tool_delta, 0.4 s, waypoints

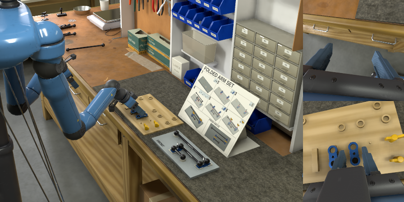R -60 1138 1953, 57 76 31, 49 -1 -87, 40. L -443 1091 2212, 27 81 52, 52 33 -78, 94. Base. Camera 1192, 0 48 87, 100 0 0

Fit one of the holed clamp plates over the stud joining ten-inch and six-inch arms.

R495499524500500500500 L500500499 B500500500
